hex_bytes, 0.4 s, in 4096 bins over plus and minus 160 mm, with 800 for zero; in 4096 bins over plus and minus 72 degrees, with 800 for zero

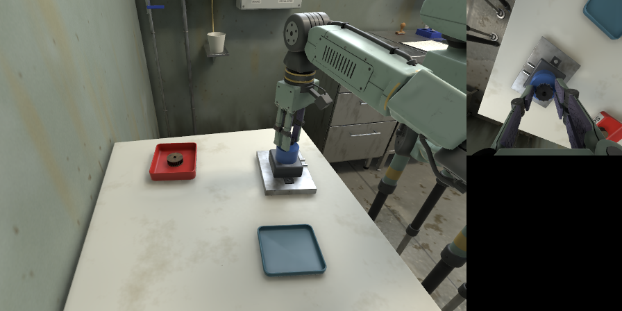R 143 361 560, 0 100 0, -79 0 -62, 38. Base. Camera 1340, 1 60 80, 100 -1 0

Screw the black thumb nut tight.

8017FF7FC8028032BBAF5800800800
